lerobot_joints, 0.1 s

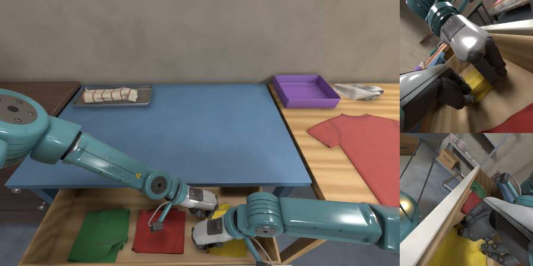R joints 57 37 -89 117 50 -45 -6, 326 -16 694, 0 4 -100, 6 100 4, 2, tips 14 34 125, 21 50 125, 4 51 126. L joints 98 15 -137 98 -43 -4 123, 409 -21 693, 1 -15 -99, -8 99 -15, 0, tips 16 -34 124, 21 -49 125, 5 -49 125. Torso joints 219. Base. Head 0 46. Camera 187 0 1274, 70 0 -72, 0 -100 0
{"right_j1.pos": 57.2, "right_j2.pos": 36.9, "right_j3.pos": -89.0, "right_j4.pos": 117.1, "right_j5.pos": 50.1, "right_j6.pos": -44.6, "right_j7.pos": -6.1, "right_grip.pos": 2, "right_thumb_x.pos": 14.3, "right_thumb_y.pos": 34.1, "right_thumb_z.pos": 125.1, "right_index_x.pos": 21.5, "right_index_y.pos": 50.5, "right_index_z.pos": 125.4, "right_middle_x.pos": 4.4, "right_middle_y.pos": 50.8, "right_middle_z.pos": 126.4, "left_j1.pos": 98.3, "left_j2.pos": 15.0, "left_j3.pos": -137.1, "left_j4.pos": 98.2, "left_j5.pos": -43.4, "left_j6.pos": -4.3, "left_j7.pos": 123.0, "left_grip.pos": 0, "left_thumb_x.pos": 15.7, "left_thumb_y.pos": -34.2, "left_thumb_z.pos": 124.2, "left_index_x.pos": 21.0, "left_index_y.pos": -48.7, "left_index_z.pos": 125.0, "left_middle_x.pos": 4.8, "left_middle_y.pos": -48.9, "left_middle_z.pos": 125.4, "t1.pos": 218.9, "forward.pos": 0.0, "left.pos": 0.0, "turn_left.pos": 0.0, "pan.pos": 0.1, "tilt.pos": 45.7}

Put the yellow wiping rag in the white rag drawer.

{"right_j1.pos": 56.7, "right_j2.pos": 35.6, "right_j3.pos": -89.0, "right_j4.pos": 116.0, "right_j5.pos": 49.3, "right_j6.pos": -44.6, "right_j7.pos": -5.7, "right_grip.pos": 0, "right_thumb_x.pos": 16.5, "right_thumb_y.pos": 52.1, "right_thumb_z.pos": 119.1, "right_index_x.pos": 20.2, "right_index_y.pos": 40.8, "right_index_z.pos": 121.4, "right_middle_x.pos": 4.2, "right_middle_y.pos": 43.8, "right_middle_z.pos": 123.2, "left_j1.pos": 98.2, "left_j2.pos": 15.6, "left_j3.pos": -137.4, "left_j4.pos": 98.2, "left_j5.pos": -43.5, "left_j6.pos": -4.0, "left_j7.pos": 122.5, "left_grip.pos": 0, "left_thumb_x.pos": 16.5, "left_thumb_y.pos": -49.2, "left_thumb_z.pos": 119.3, "left_index_x.pos": 19.9, "left_index_y.pos": -39.2, "left_index_z.pos": 120.9, "left_middle_x.pos": 4.9, "left_middle_y.pos": -44.4, "left_middle_z.pos": 123.1, "t1.pos": 219.0, "forward.pos": 0.0, "left.pos": 0.2, "turn_left.pos": 0.0, "pan.pos": 0.1, "tilt.pos": 45.7}
